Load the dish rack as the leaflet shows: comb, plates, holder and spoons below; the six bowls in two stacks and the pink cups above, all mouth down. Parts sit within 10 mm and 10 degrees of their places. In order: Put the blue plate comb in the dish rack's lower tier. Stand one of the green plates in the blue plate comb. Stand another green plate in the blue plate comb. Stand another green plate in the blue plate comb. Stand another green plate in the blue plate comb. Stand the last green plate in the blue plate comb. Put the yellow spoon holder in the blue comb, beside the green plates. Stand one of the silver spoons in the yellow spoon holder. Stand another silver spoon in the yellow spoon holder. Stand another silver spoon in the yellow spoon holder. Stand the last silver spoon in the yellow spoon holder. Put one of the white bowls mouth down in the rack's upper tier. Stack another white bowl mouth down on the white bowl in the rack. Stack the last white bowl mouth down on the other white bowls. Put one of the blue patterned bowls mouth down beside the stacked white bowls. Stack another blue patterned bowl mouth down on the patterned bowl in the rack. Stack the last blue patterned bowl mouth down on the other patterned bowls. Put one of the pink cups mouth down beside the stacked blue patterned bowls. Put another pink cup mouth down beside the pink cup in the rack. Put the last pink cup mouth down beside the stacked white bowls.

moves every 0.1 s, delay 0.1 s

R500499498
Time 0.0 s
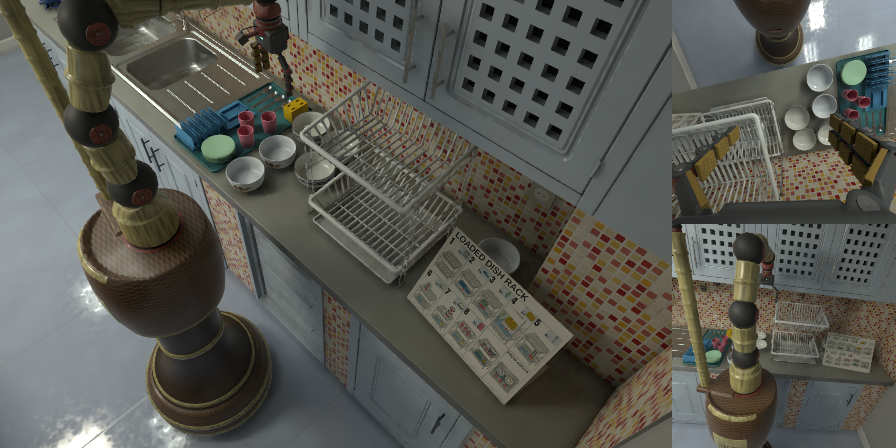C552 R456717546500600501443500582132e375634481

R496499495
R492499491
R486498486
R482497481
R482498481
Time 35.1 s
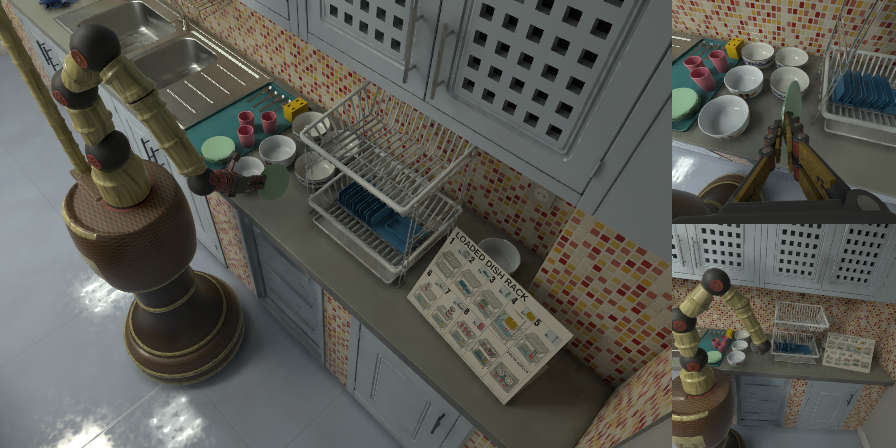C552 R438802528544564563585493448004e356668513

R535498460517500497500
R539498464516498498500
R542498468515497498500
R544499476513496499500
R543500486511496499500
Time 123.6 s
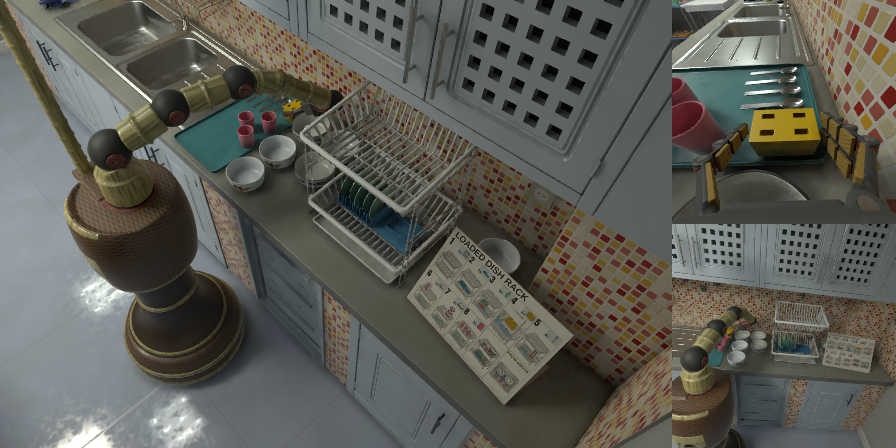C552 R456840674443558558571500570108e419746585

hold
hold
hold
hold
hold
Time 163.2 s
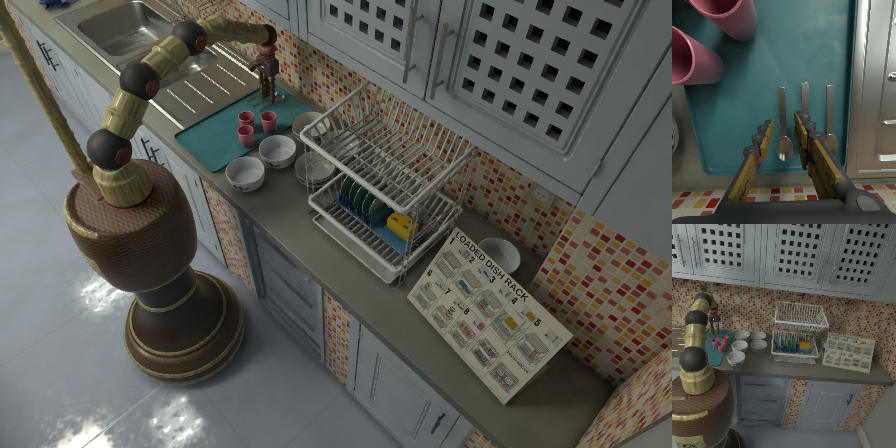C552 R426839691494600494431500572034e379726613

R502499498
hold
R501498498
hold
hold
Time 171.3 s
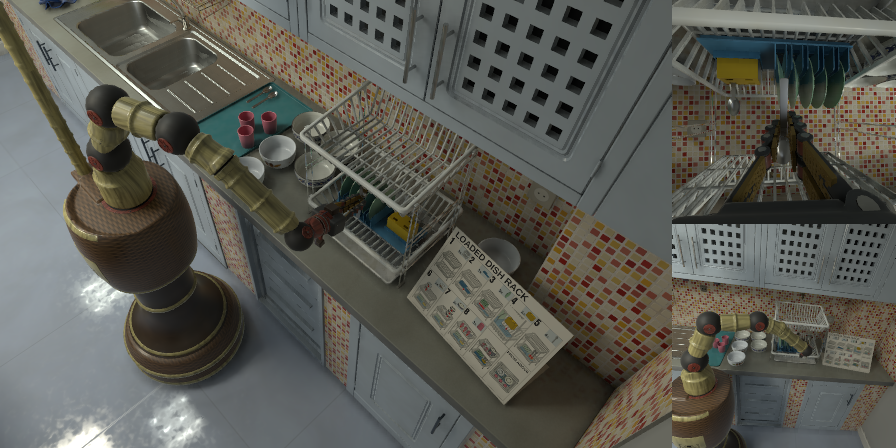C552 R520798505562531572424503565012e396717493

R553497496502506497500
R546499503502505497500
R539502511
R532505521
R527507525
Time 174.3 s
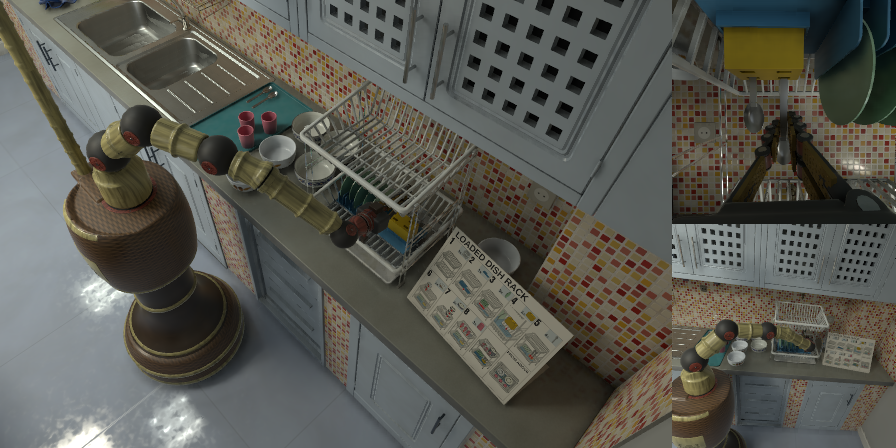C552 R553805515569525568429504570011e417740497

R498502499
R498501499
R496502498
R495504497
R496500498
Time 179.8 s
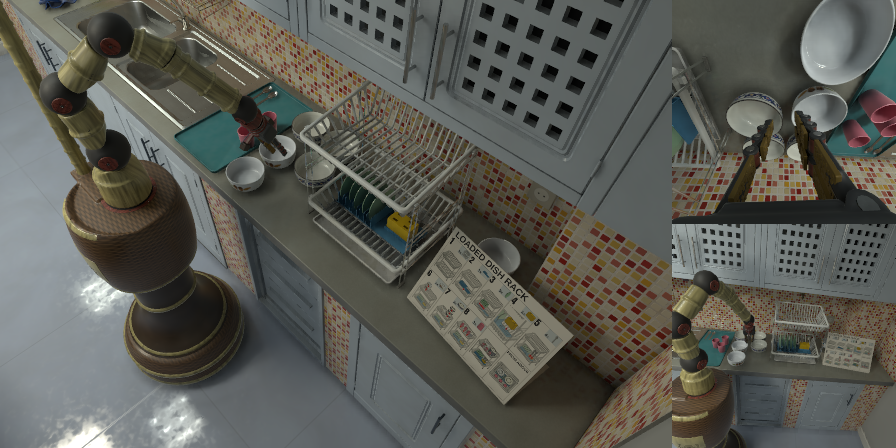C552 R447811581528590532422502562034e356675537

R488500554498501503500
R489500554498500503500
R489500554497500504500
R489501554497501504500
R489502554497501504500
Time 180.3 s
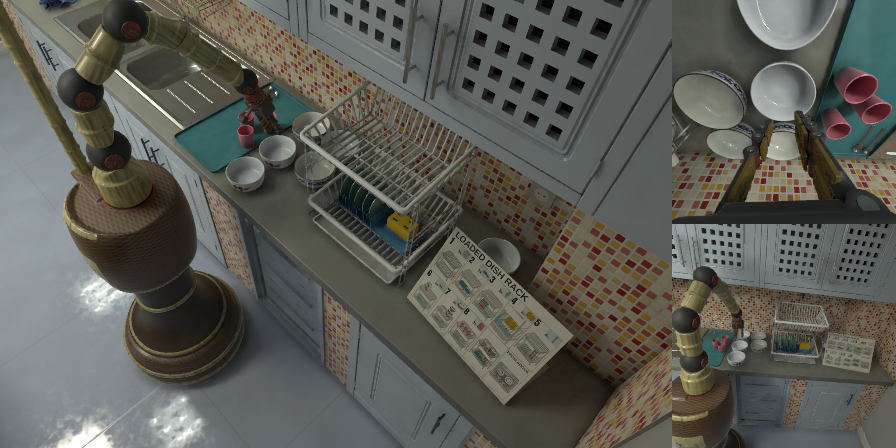C552 R441812611523594526422501563034e362674550

R488503554497501504500
R488504553497501505500
R488506553497501505500
R488508552497501505500
R487510552496501505500
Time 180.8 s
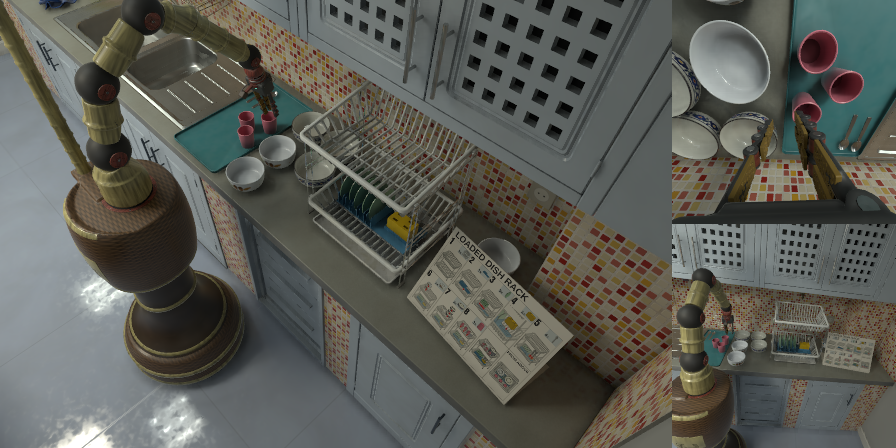C552 R435815640515597518423500564034e367679568

R487512551496501505500
R487514550496502505500
R487517548495502505500
R486519548495502505500
R485521547495503506500
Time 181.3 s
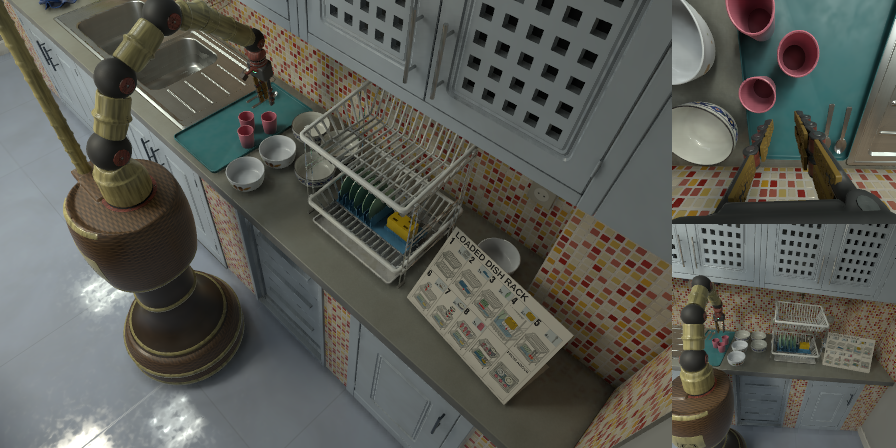C552 R428823667507599508426500567034e372693590

R485522546495503506500
R485524545494503506500
R486524543495503505500
R488521535496503504500
R491514525497502503500
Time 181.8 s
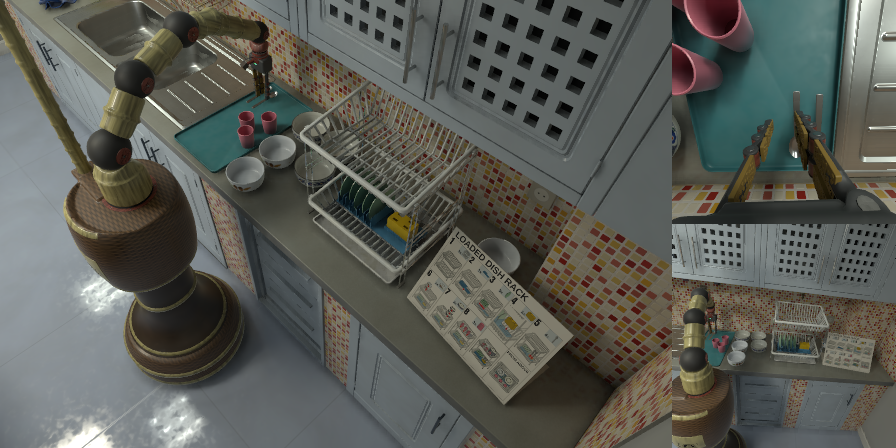C552 R420836692496600496430500571034e375717612

R495506511499501502500
R498500502
hold
hold
hold
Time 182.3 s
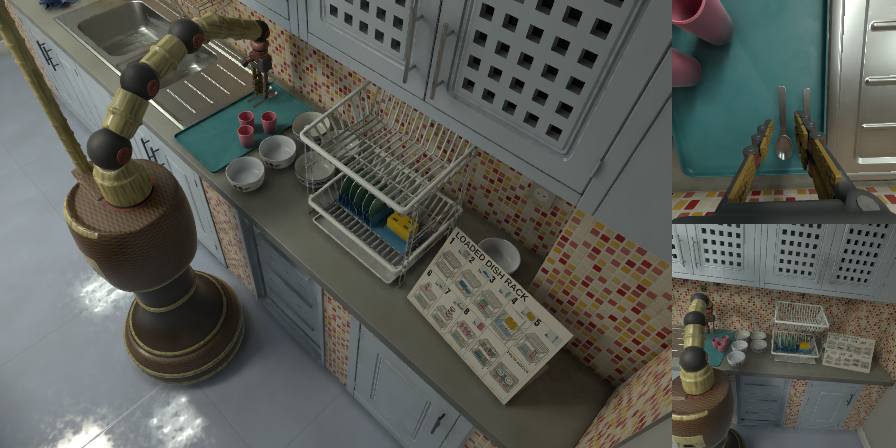C552 R418839697494600494431500572034e375726617

hold
R501499498
R502499497
hold
hold
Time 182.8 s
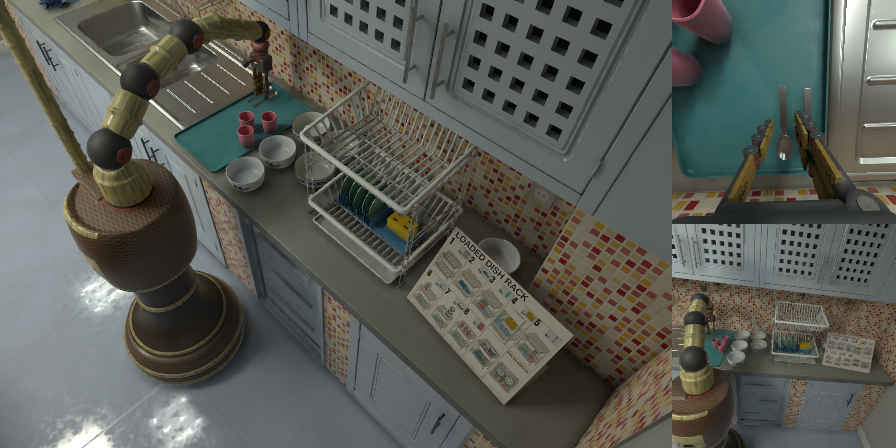C552 R418840697494600494431500572034e376727617

hold
R503504501500500500486
R505510503
R505513503
R504510502
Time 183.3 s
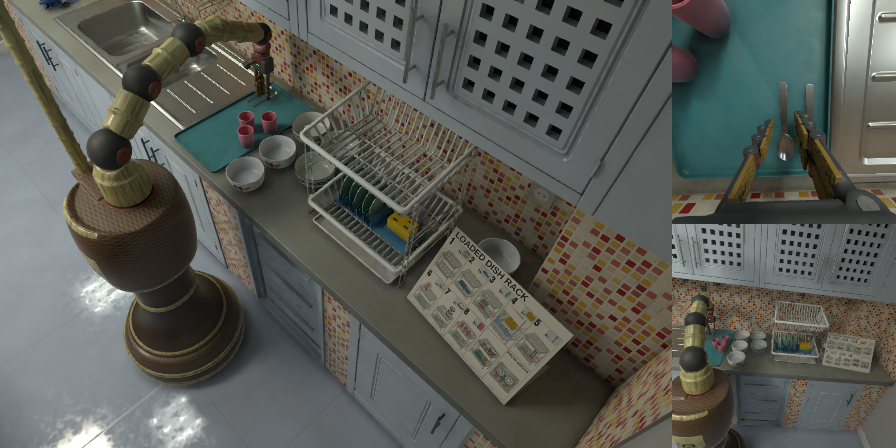C552 R419842698494600494431500572034e377730618

R502508500
R500507498
R499504498
hold
hold
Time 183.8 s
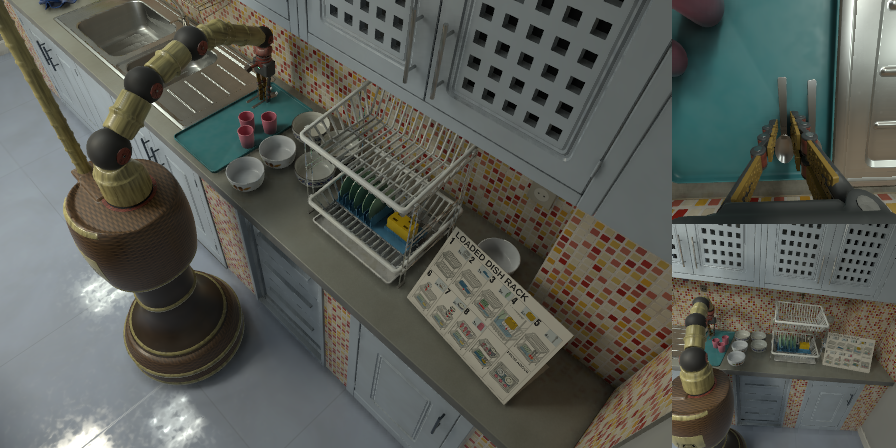C552 R421846699494600494431500572020e378734620

R499502498500500500480
hold
R500502497
hold
R500502497
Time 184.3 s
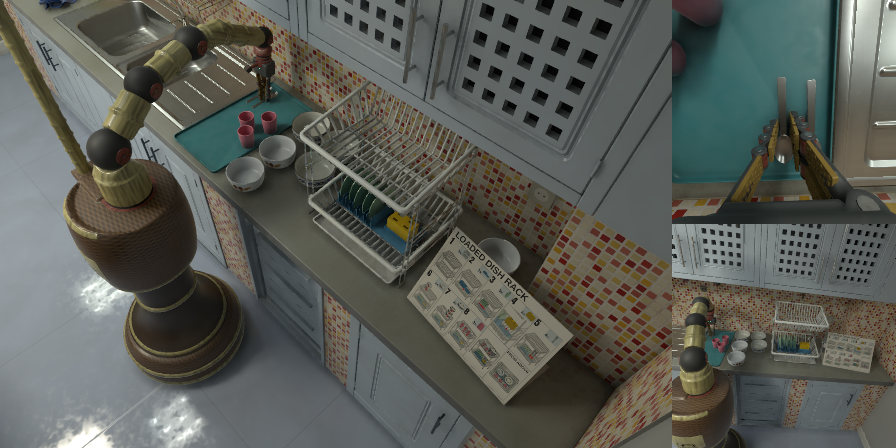C552 R420847699494600495430499572016e378734619

hold
hold
hold
R500500497
R500495497
R500488497
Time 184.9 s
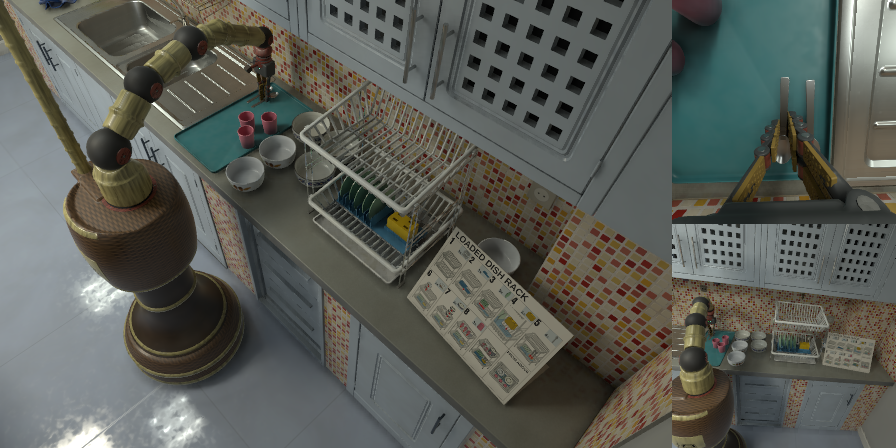C552 R421847699494600495430500572013e378734619

R500478498
R499471498
R499473498
R499481498
R500490499
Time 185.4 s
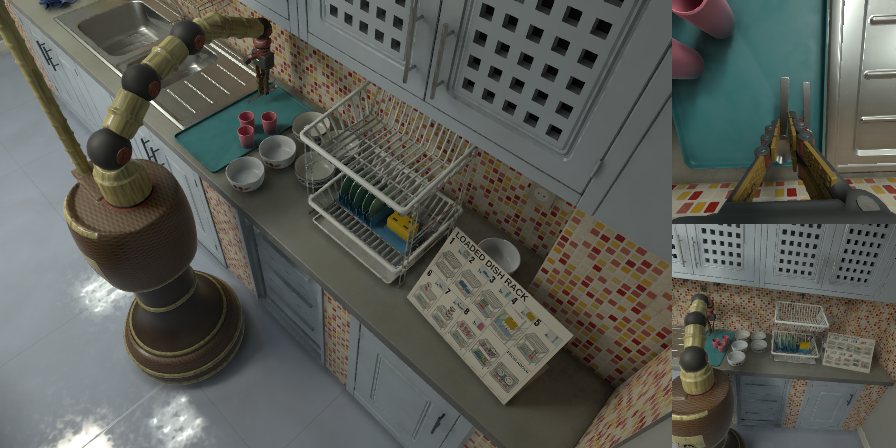C552 R421836699494600495431500572012e377728618

hold
hold
R500498498
hold
hold
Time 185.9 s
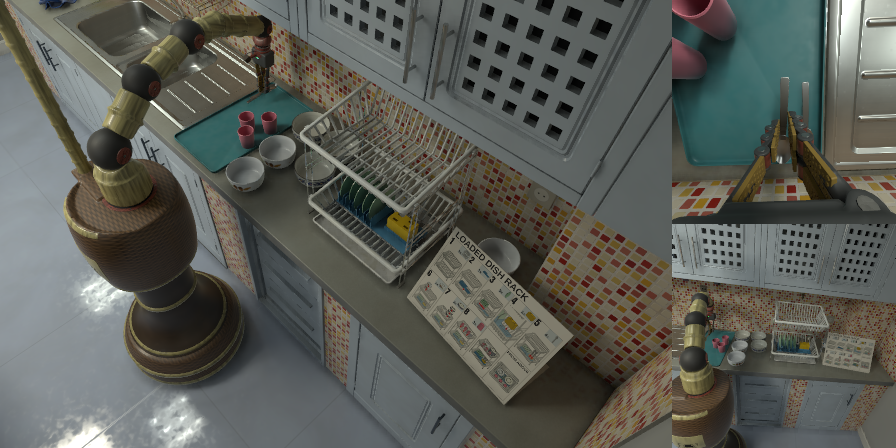C552 R421835699494600494431500572012e376727618

R499497497
R499497497
hold
hold
hold
R503492487501500500500
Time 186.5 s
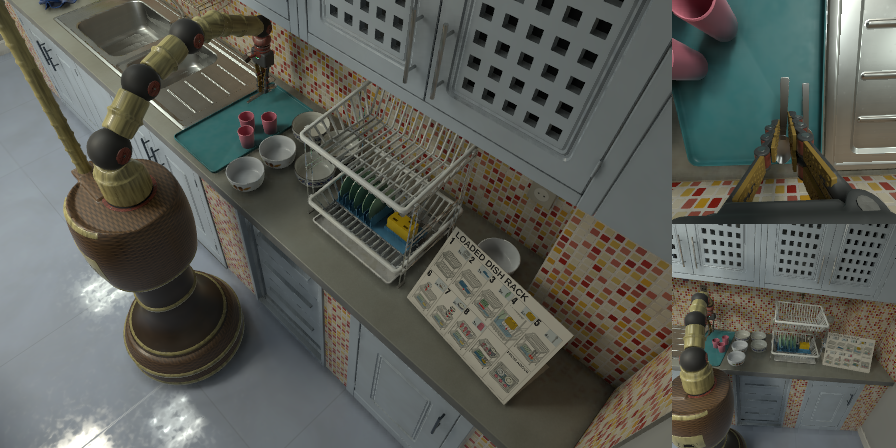C552 R420835699494600494431500572012e376726617

R507485475503499501500
R511477462506498501500
R512475454506497501500
R514476450506497500500
R514479450507496500500
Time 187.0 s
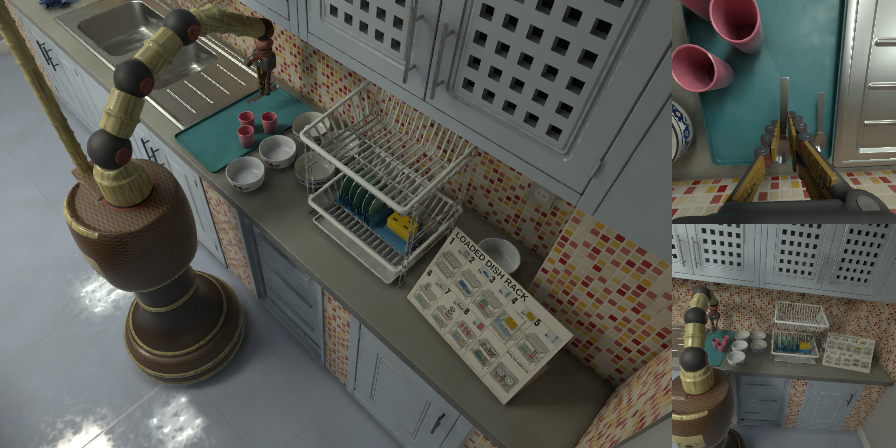C552 R425828685493600501429494570012e377710606

R515481450507496499500
R515482448507496498500
R514484447508496497500
R514487447508496496500
R514489446508496496500
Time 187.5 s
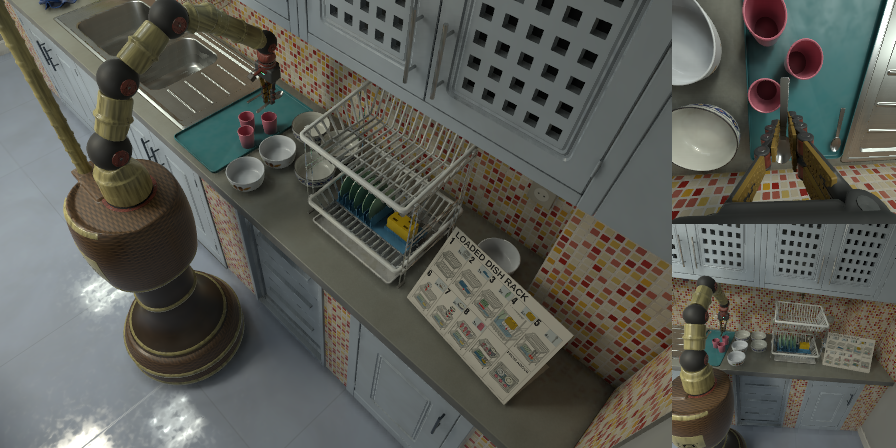C552 R433819658496599515424487563012e377691583

R513490446508496495500
R513491446509496494500
R513492446509496494500
R512493446510497493500
R511494446510497493500
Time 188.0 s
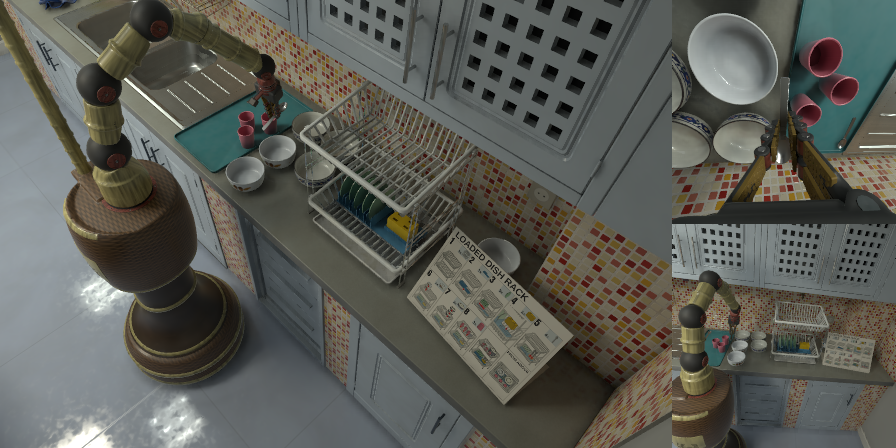C552 R440814630504595532418485555012e373681562

R509495445510497492500e495493468
R509496446510497491500
R508496446510498491500
R507497446510498491500
R506495446510499490500
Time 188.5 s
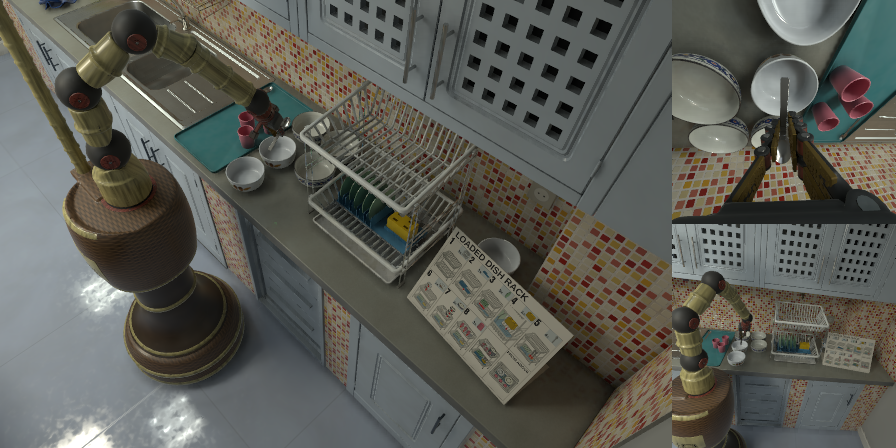C552 R446813601515585550414487549012e367678543

R506496446510500489500
R506495446511500489500
R506495446511501489500
R507495446510502489500e501513475
R507494446510503489500e505512475
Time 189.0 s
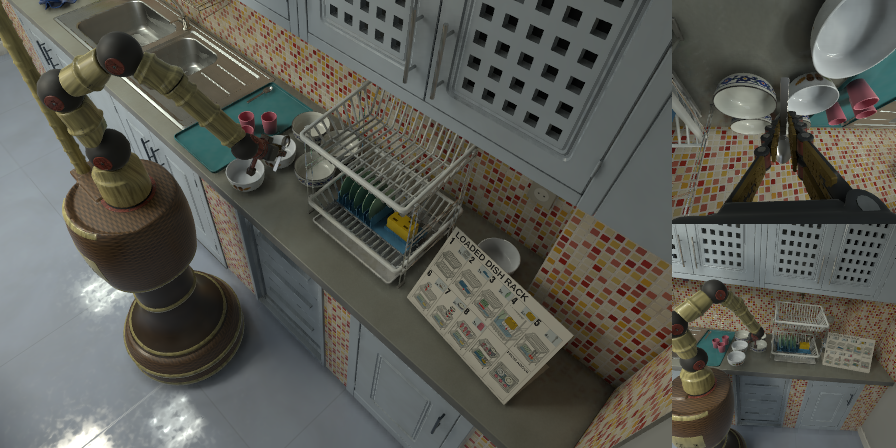C552 R450811572530569566412494546012e361685527

R509493446510504488500
R511493447510504488500
R515492449510505489500
R519491450509506490500
R525491453508507490500
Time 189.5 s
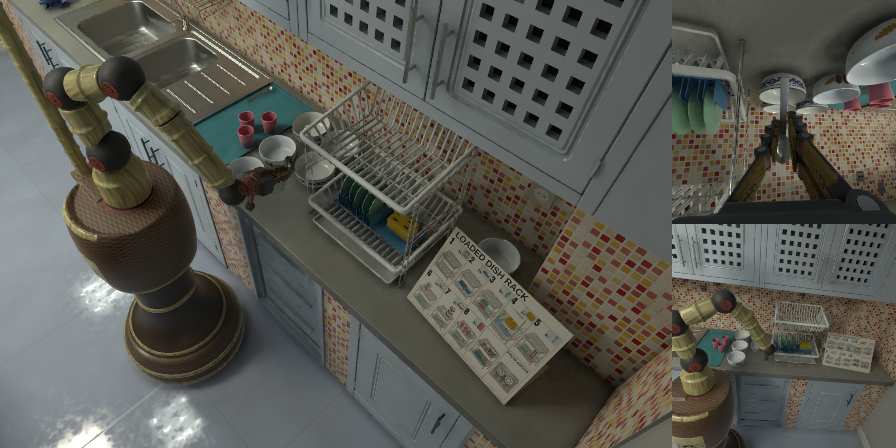C552 R456808543547547575414503552012e365692513

R529490456507507491500
R534491460506506493500
R539491463505506494500
R543491467503506495500
R546491471502505497500
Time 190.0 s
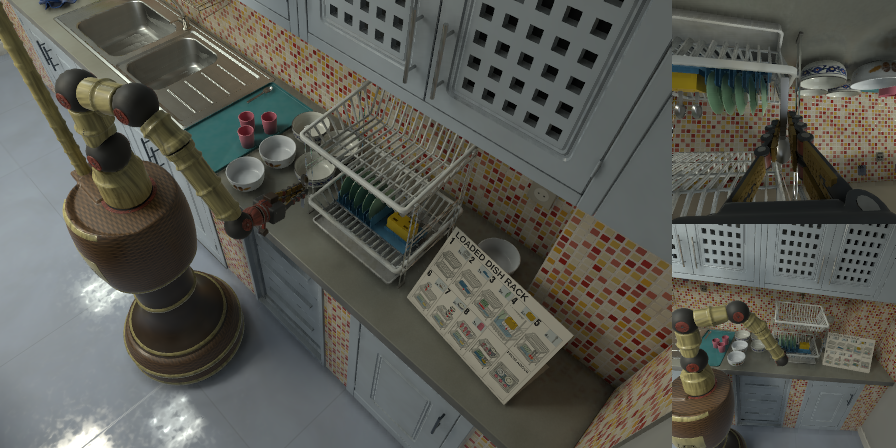C552 R473803520560530574421507561012e374702501

R547491474502505498500
R548493476501504498500
R550493478501504499500
R551493479
R551493481500503500500
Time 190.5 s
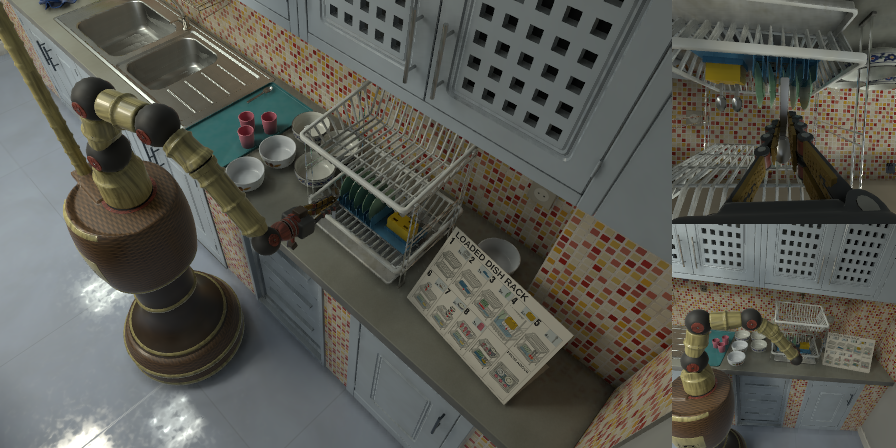C552 R499800506566525571425508566012e387712493

R551494482500503500500
R552494483500503500500
R552494483500503501500
R552494484
R550494486499502501500
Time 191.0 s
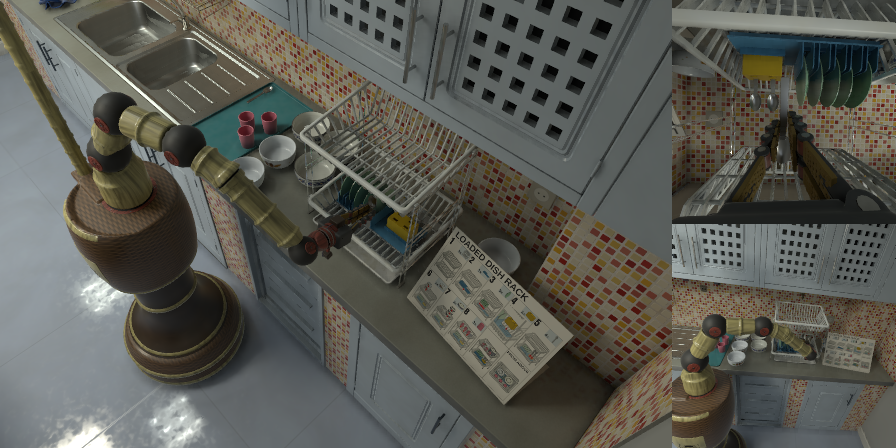C552 R527798495568525569427507568012e401724488

R544498496
R538501507
R531506518500502500500
R526508524
R521507524
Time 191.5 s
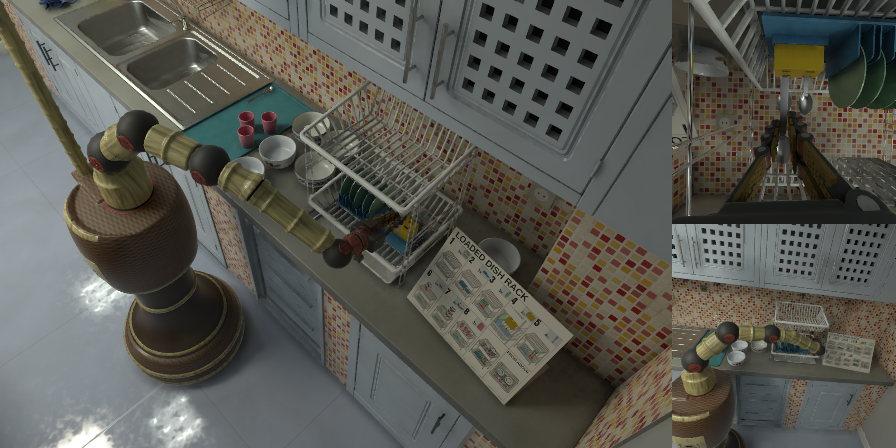C552 R549799494568526568428507569012e414739487

R515505519
R507501511
R501499504
hold
hold
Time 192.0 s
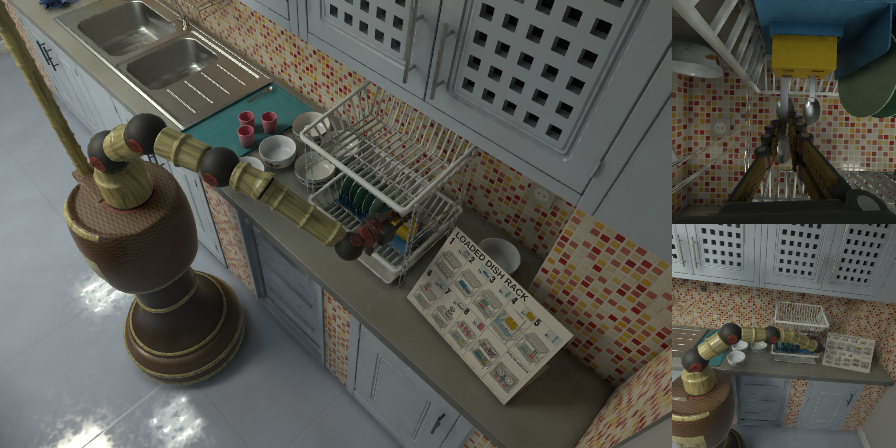C552 R557802501569526568429507570012e418744490

hold
hold
R498497502
R497497503
R497498503
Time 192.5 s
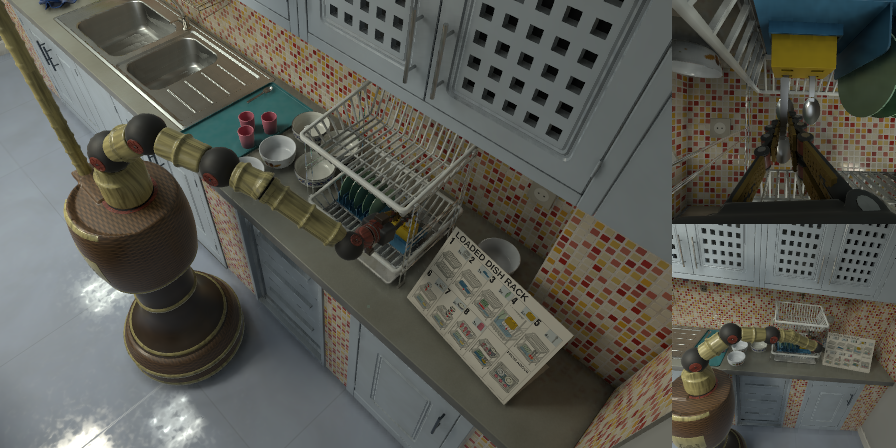C552 R557802501569526568429507570012e418744490

hold
hold
hold
R497503499
R497508498
